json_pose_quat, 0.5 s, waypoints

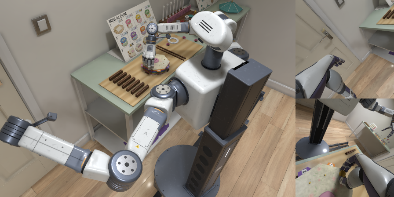R 501 -42 69, 0 1 -100, -72 70 1, 19, tips 15 29 125, 24 62 125, 7 64 125, -10 40 66, -22 39 59. L 229 703 222, 0 0 -100, -100 0 0, 96, tips 15 12 123, 21 -106 124, 4 -106 125, -13 -107 122, -28 -104 102. Base. Camera -374 631 925, 55 -41 -72, -58 -81 1
{"right": {"position": [0.501, -0.042, 0.069], "rotation": [0.001, 0.389, -0.921, -0.004], "gripper": 0.019, "thumb": [0.015, 0.029, 0.125], "index": [0.024, 0.062, 0.125], "middle": [0.007, 0.064, 0.125], "ring": [-0.010, 0.040, 0.066], "little": [-0.022, 0.039, 0.059]}, "left": {"position": [0.229, 0.703, 0.222], "rotation": [0.000, 0.707, -0.707, 0.000], "gripper": 0.096, "thumb": [0.015, 0.012, 0.123], "index": [0.021, -0.106, 0.124], "middle": [0.004, -0.106, 0.125], "ring": [-0.013, -0.107, 0.122], "little": [-0.028, -0.104, 0.102]}, "base": [0.000, 0.000, 0.000]}

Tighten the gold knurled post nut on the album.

{"right": {"rotation": [-0.001, 0.264, -0.964, -0.002], "gripper": 0.002, "thumb": [0.016, 0.034, 0.123], "index": [0.023, 0.056, 0.125], "middle": [0.006, 0.059, 0.124], "little": [-0.021, 0.039, 0.059]}}
